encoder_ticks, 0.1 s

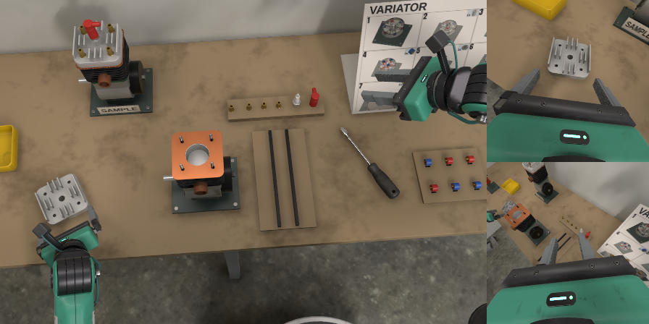R joints 58 74 -22 123 -96 79 22, 543 -362 363, 71 28 -64, 37 -93 0, 42. L joints 38 36 -33 96 -154 63 29, 759 293 49, 77 -5 -63, -7 -100 -1, 110. Torso joints 556. Base. Camera 305 87 1113, 31 -20 -93, -55 -83 -1
2711,2893,1793,3452,952,2948,2303,42,2475,2458,1675,3135,297,2766,2375,110,556,0,0,2048

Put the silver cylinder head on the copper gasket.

2711,2892,1793,3452,951,2949,2303,42,2476,2450,1672,3117,293,2755,2371,110,556,0,0,2048
